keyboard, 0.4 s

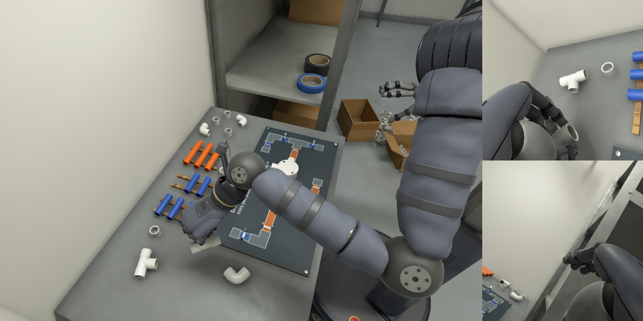R 466 548 736, -86 50 11, -50 -86 6, 96, tips 15 -12 123, 21 106 124, 4 106 125, -13 107 122, -28 104 102. L -99 594 321, 0 100 -1, 94 0 35, 10, tips 15 -30 124, 16 -65 125, 6 -45 63, -10 -43 56, -22 -41 51. Camera 700, -1 73 68, 100 1 0

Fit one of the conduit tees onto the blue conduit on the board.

L> d46 w27 k1 e30 x10
